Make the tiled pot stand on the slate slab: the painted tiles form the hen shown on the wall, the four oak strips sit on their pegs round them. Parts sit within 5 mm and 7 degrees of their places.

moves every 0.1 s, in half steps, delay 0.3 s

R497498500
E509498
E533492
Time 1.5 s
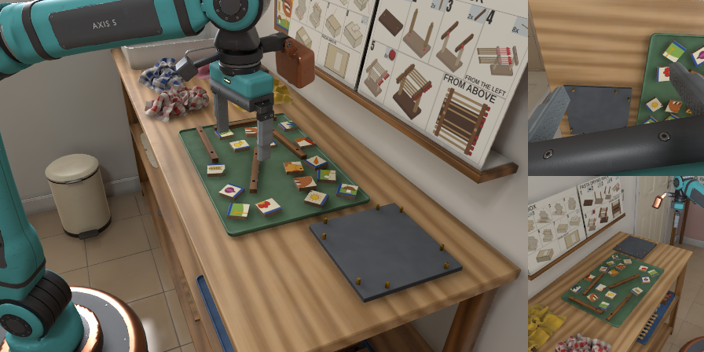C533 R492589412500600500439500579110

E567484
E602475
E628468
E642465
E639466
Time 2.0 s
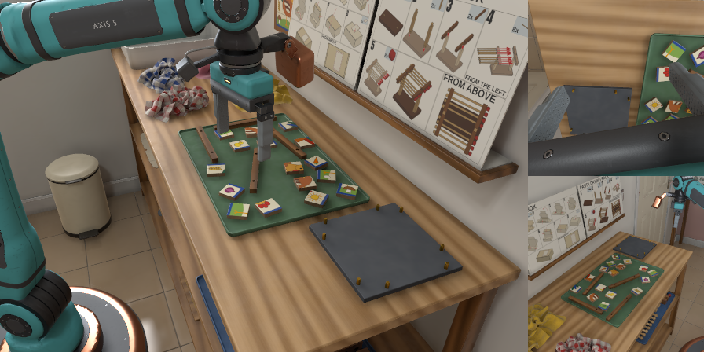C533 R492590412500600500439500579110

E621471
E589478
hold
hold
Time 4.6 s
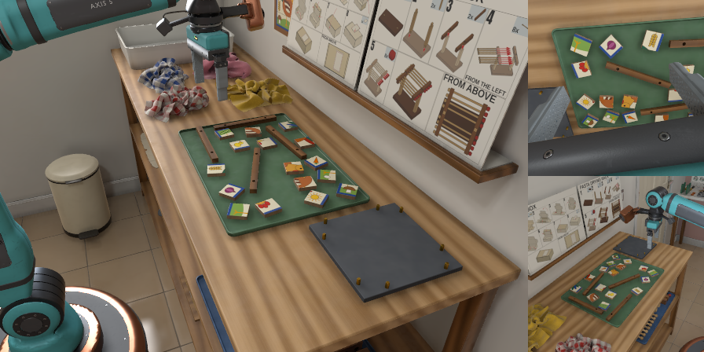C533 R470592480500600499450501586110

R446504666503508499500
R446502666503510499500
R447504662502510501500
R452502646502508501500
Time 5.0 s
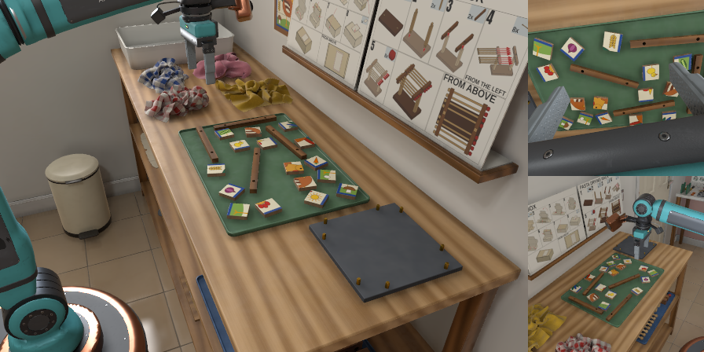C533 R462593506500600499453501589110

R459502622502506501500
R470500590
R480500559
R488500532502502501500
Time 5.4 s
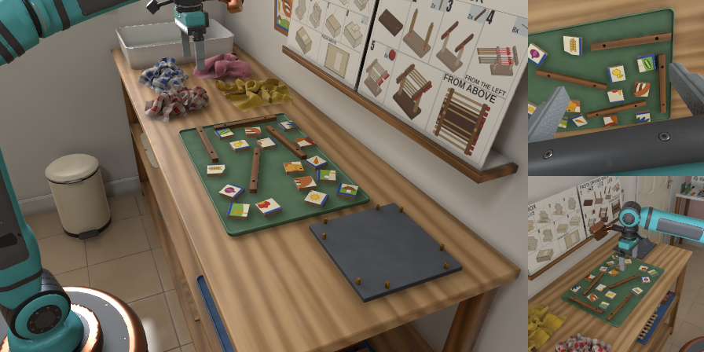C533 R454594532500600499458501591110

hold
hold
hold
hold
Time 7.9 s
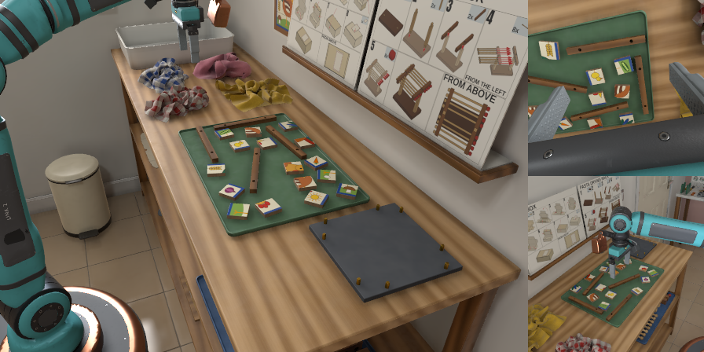C533 R450594544500600500460500592110

hold
hold
hold
hold
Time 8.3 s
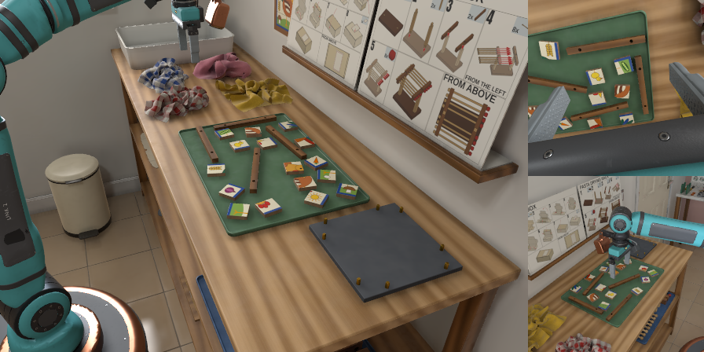C533 R450594544500600500460500592110

R512496488
R529492473500500500460
R564486445
R594480421500502500500
R617478403
R627476394
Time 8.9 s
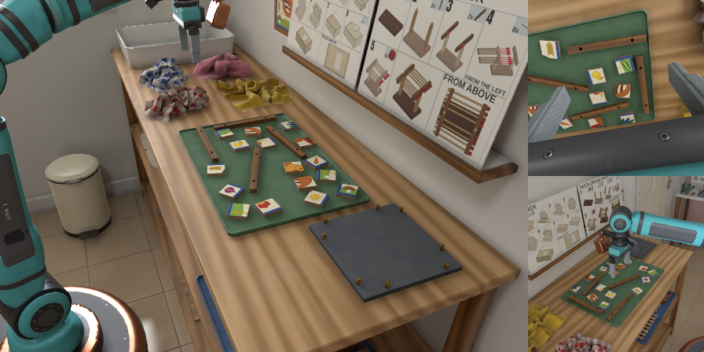C533 R452593542500600500460500592087

R629474392
R626474393499502497500
R615478405
R595480419
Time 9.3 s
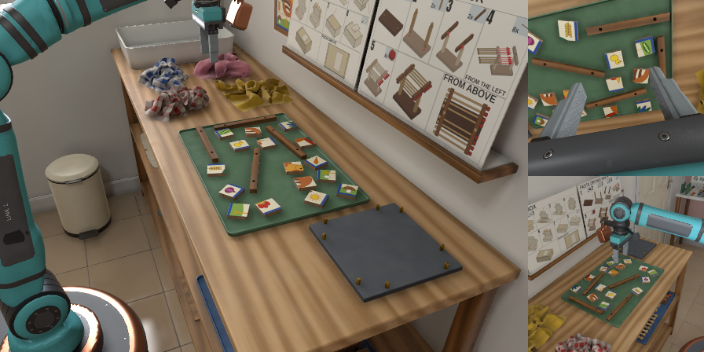C533 R468591530500600500461500592070

R568486442498502499500
R545488460
R522492479
hold
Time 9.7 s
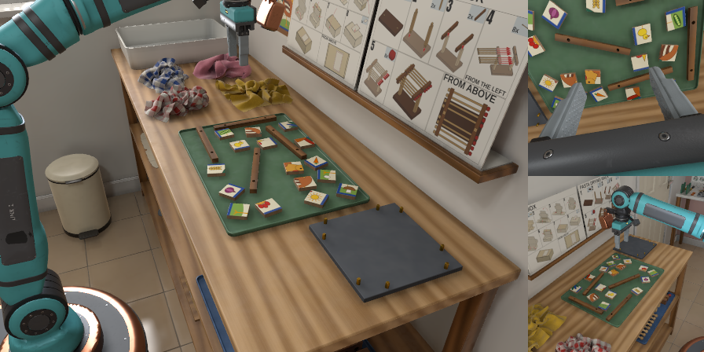C533 R486587515500600500461500592070

R502498496
hold
hold
hold
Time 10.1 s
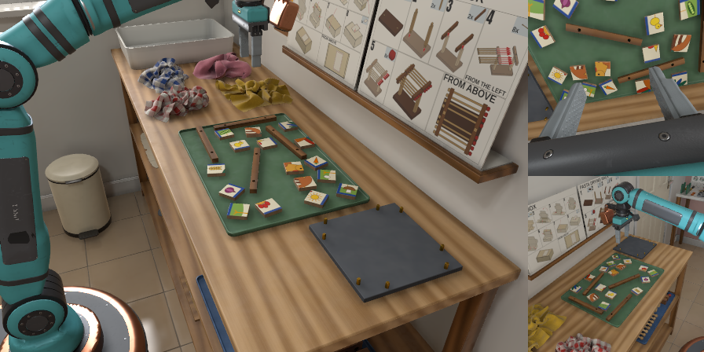C533 R492586510500600500462500593070

hold
R496498500
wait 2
R493514491500494500500
R489536478500488500486
R482578456500476500500
R473614433500466500500
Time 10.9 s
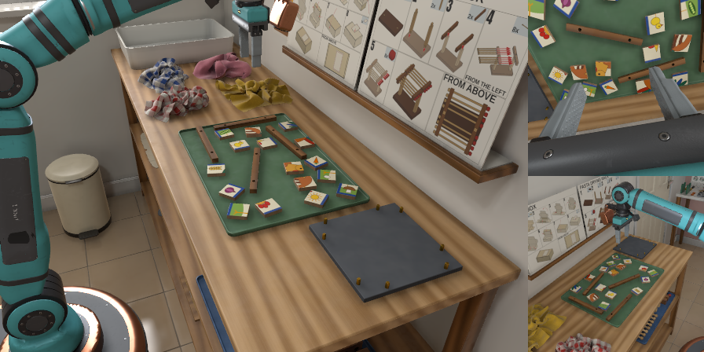C533 R492586510500600500462500592070

R468642418500458500500
R465654409500454500500
R465658408500454500500
R465658408500454500500
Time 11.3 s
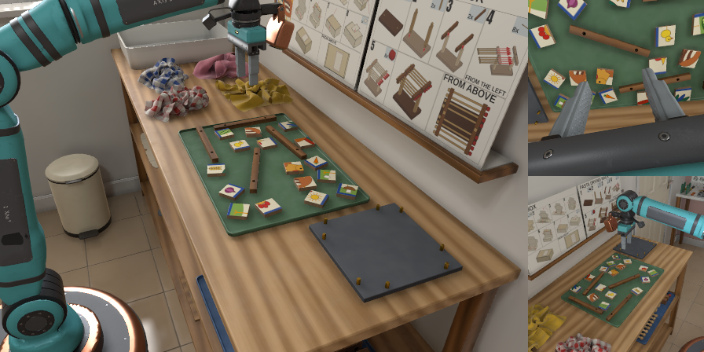C533 R489602501500600500447500585056

R465658410501454498500
R465654411500454500500
R468634420500458500500
R472610432500464500500
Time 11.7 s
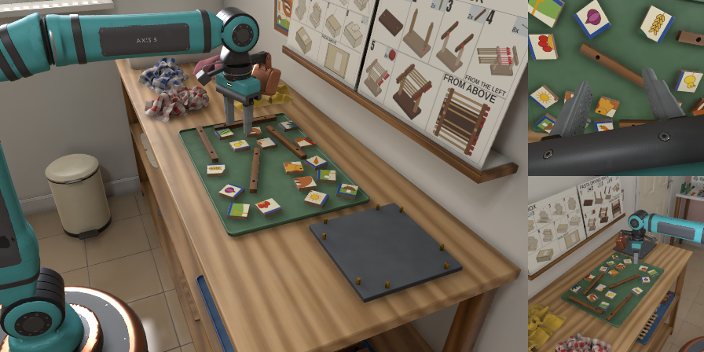C533 R485625488500600500430500571056

R480580453499474498500
R487558466499484498500
R491534482
R495514491500496500500
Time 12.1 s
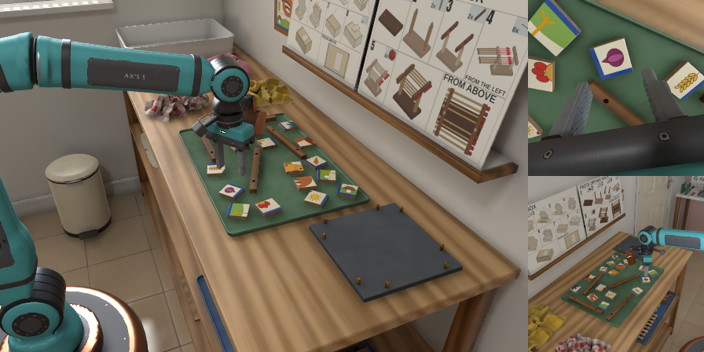C533 R480646476500600500415500553056

hold
hold
hold
R499514498
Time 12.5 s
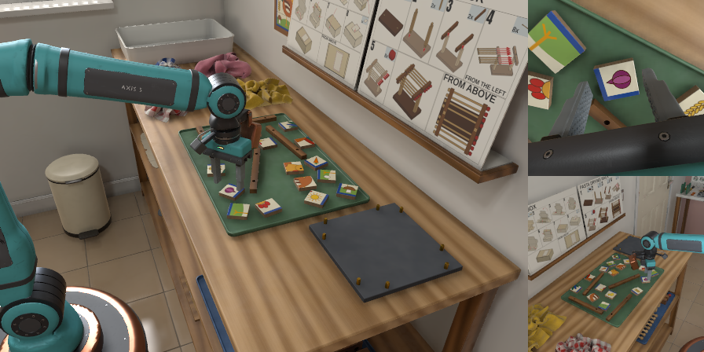C533 R479652473500600500413500549056

R499530498
R499540498
R500534500
R498522501
R498512501
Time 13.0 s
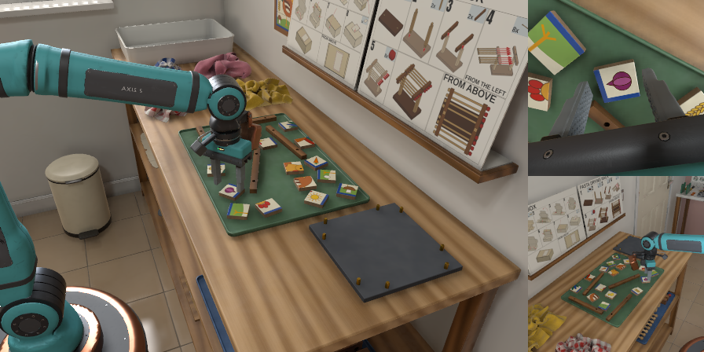C533 R479654473500600500413500549056

hold
R497500499500500500490
hold
hold
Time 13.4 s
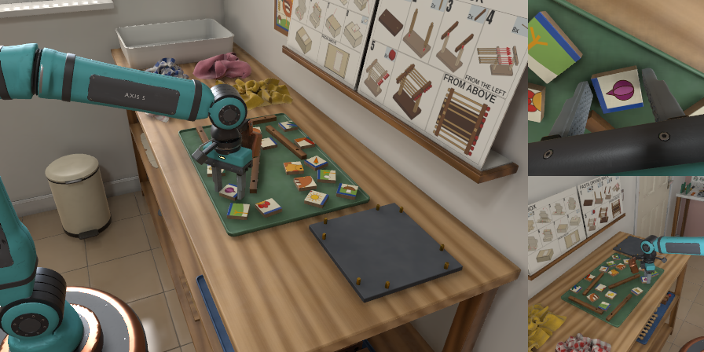C533 R479659473500600500413500549056

hold
R499494498
R497472499
R502448499
R516430496499496498500
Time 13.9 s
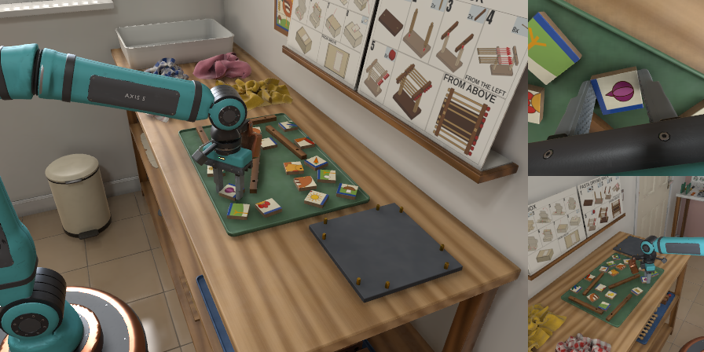C533 R479659473500600500413500549048

R538426490499490498500
R581436478500478500500
R623448466500466500500
R654466459500458500500
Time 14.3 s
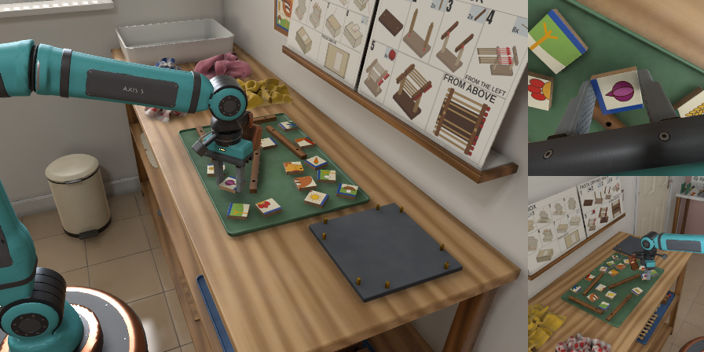C533 R480652472500600500412500548048

R666480455500456500500
R666492454500456500500
R668496454500456500500
R668498452500456498500
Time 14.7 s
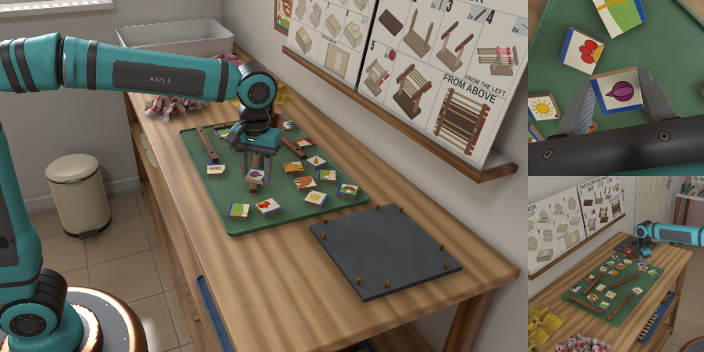C533 R499644468500600500405500532048

R667500455500454498500
R668510454500454498500
R666524454498456498500
R667536455498456498500
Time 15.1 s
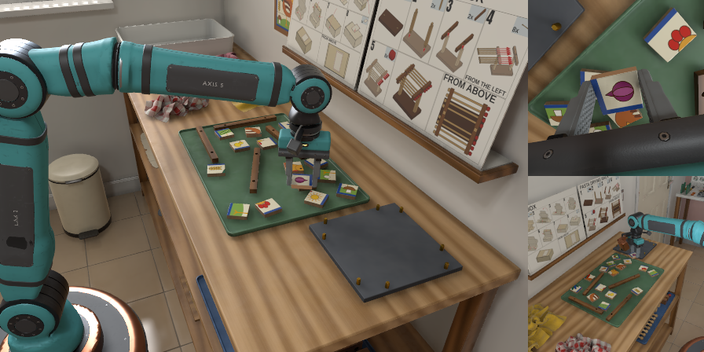C533 R530643459500600500400500505048

R664540457498456498500
R647530460500460500500
R621518466500468500500
R587508476500476500500
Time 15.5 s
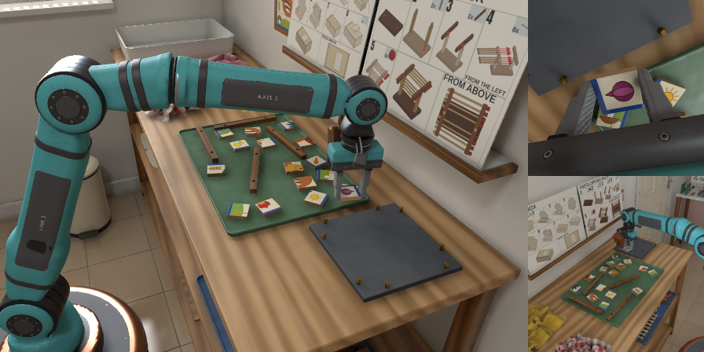C533 R553647453500600500401500483048

R557506485499484497500
R530504492
hold
R503500499
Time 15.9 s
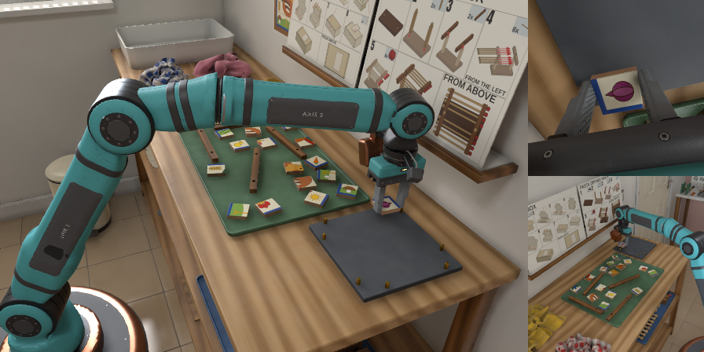C533 R573651448499600500406499466048

hold
hold
R496510500
R496520500
R496526500502498501500
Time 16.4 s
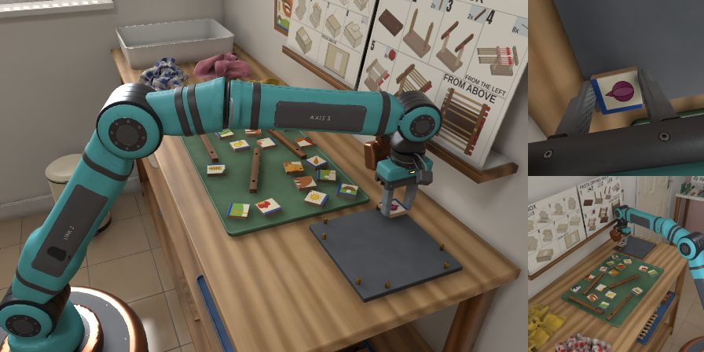C533 R576652447500600500407500463048

R496522500
R497514501
R497506501500500500500
hold
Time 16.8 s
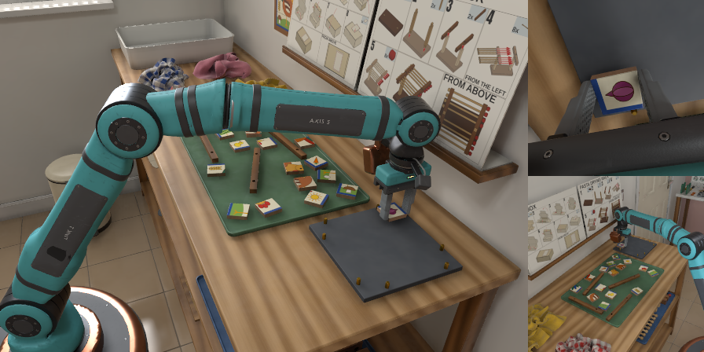C533 R575655447500600500407500463048

R497498501500500500504
hold
hold
hold
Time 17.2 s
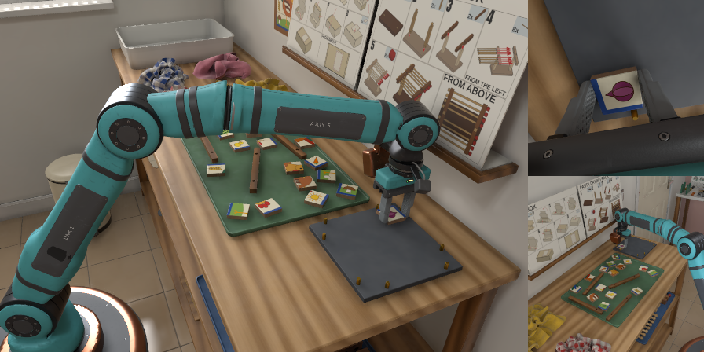C533 R575657447500600500407500463048

R496480498
R496464500500502500500
R484458507498508499500
R468464515498518499504
R434478532500536500500
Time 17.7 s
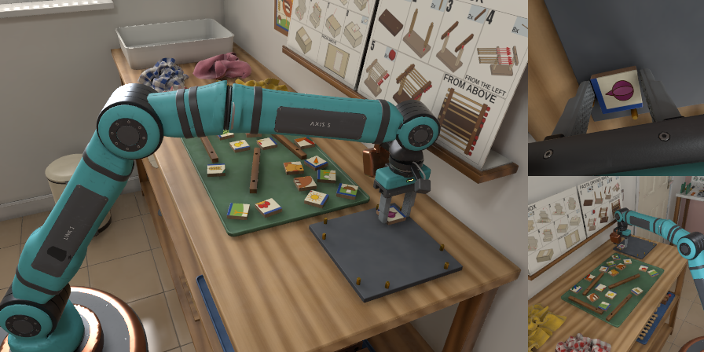C533 R575656447500600500407500462052

R403484545500552500500
R380478557500564500500
R371466562500570498500
R368464563500572500500
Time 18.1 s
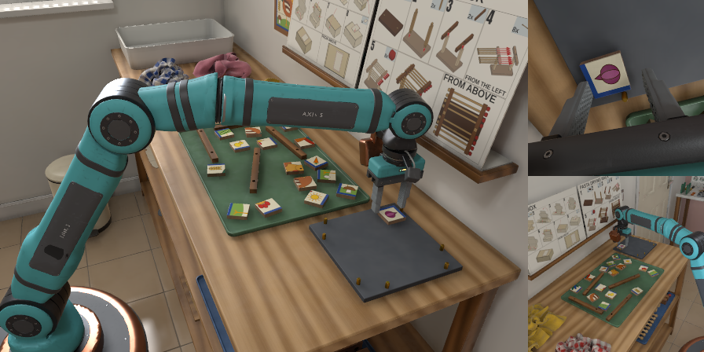C533 R570652450500600500404500473056

R371468561500572500500
R385490555500564500500
R402514546502554500500
R428532533502538499500
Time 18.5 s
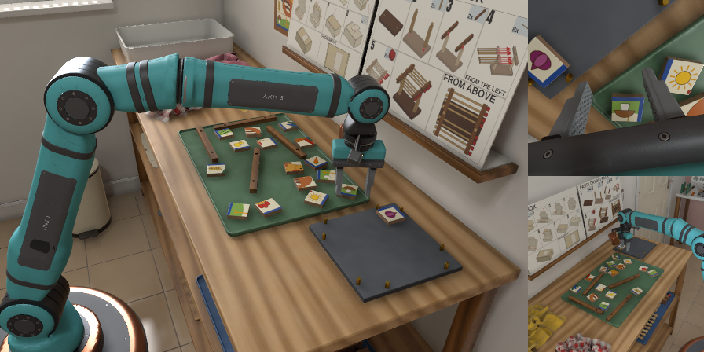C533 R550647460500600500401500511056

R451538523502526499500
R473528513500514500500
hold
hold
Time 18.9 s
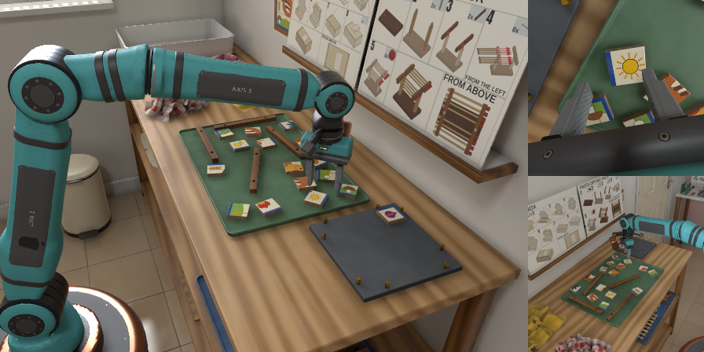C533 R535649467500600500408500539056

hold
hold
R496512500
R495528498500502500500
R495538498
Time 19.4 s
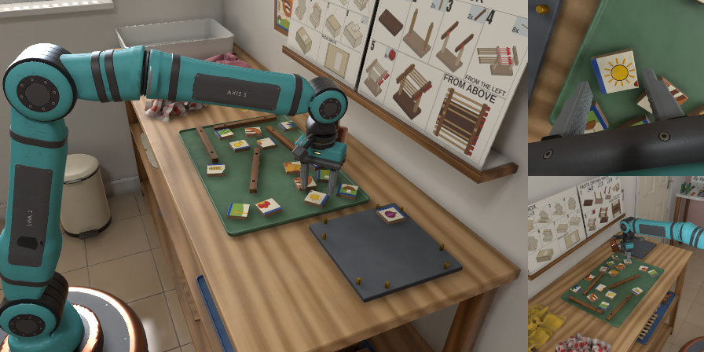C533 R533652468500600500410500543056

R497534499
R498522501
hold
hold
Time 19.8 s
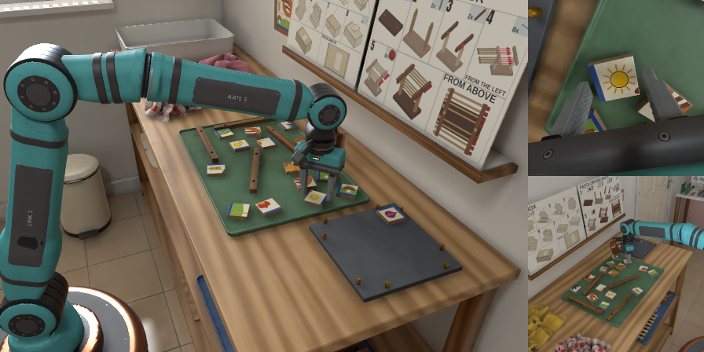C533 R533657468500600500410500544056

R498498501500500500490
hold
hold
hold
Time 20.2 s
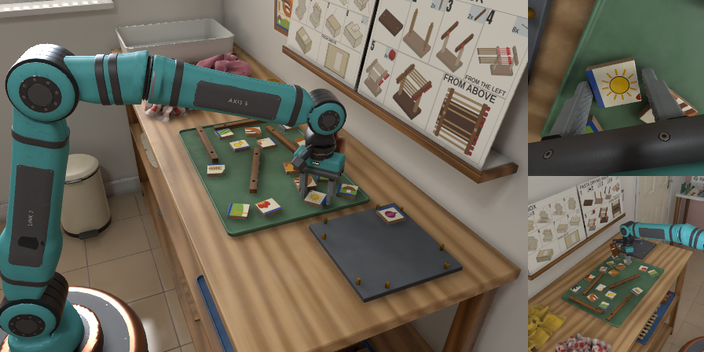C533 R533659468500600500410500544054

R497492499
R497472499
R499448498500498500500
R511430490500492500500
R530426479500482500500
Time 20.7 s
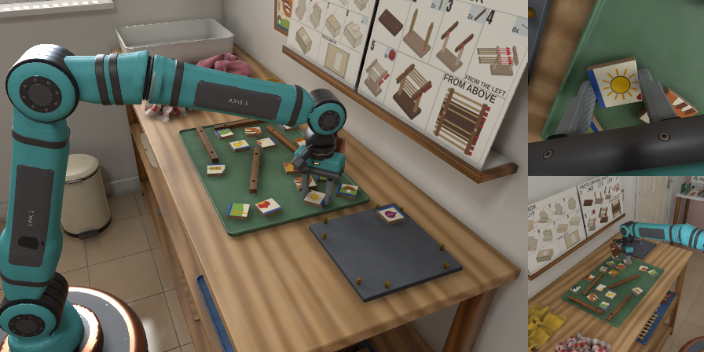C533 R533659468500600500410500544048

R568434457500464500500
R601448436500448500500
R624480417500436500500
R634508411500430500500
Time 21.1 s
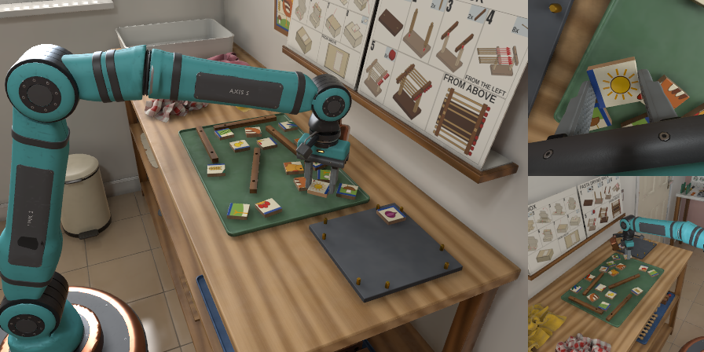C533 R536649466500600500408500539048

R636530408500428500500
R633538411500428500500
R619530421500436498500
R601518433498446498500
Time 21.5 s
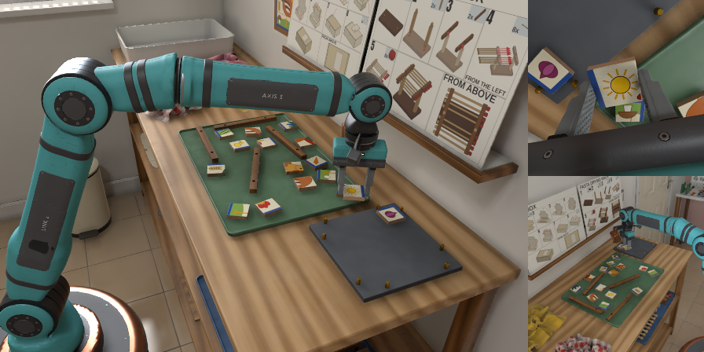C533 R558647452500600500400500501048

R572508451498462498500
R546506467498474499500
R525506483
hold
